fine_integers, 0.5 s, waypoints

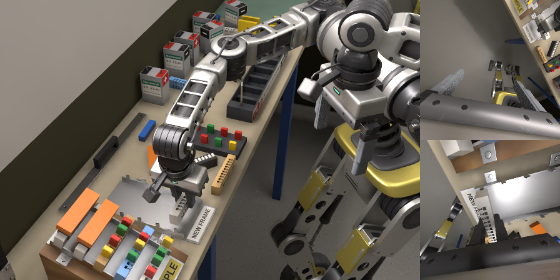R 499 40 925, -14 -16 -98, 76 -65 0, 19. L 298 272 1221, 0 0 -100, 0 -100 0, 110. Base. Camera 688 782 1735, -24 -73 -64, -95 32 0
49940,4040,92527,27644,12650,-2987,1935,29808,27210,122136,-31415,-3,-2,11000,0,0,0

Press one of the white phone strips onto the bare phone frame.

49922,4193,91678,27533,12911,-2920,0,29738,27235,122167,-31417,-6,-5,11000,1,2,0
